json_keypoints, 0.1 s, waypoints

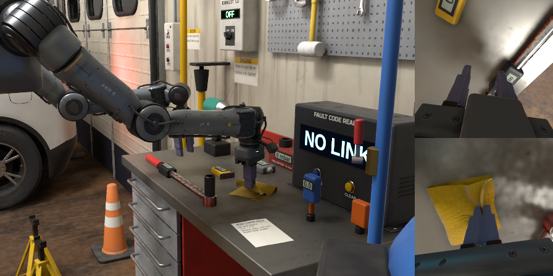R 641 -286 44, 3 1 -100, -96 -28 -3, 2. L 615 34 88, 10 2 -99, -98 -16 -10, 42. Base. Camera -269 -1281 493, 58 78 -22, 80 -60 0
{"right": {"points": [638.0, -286.5, 163.7, 652.0, -282.4, 44.0, 630.4, -288.8, 43.4]}, "left": {"points": [603.3, 31.8, 207.6, 585.1, 28.9, 85.0, 645.9, 38.9, 91.4]}, "base": [0.0, 0.0, 0.000]}

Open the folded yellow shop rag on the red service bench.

{"right": {"points": [639.3, -281.6, 143.7, 648.8, -278.8, 23.7, 629.6, -284.4, 23.7]}, "left": {"points": [603.2, 32.4, 207.4, 585.0, 29.6, 84.9, 645.8, 39.5, 91.3]}, "base": [0.0, -0.1, 0.000]}
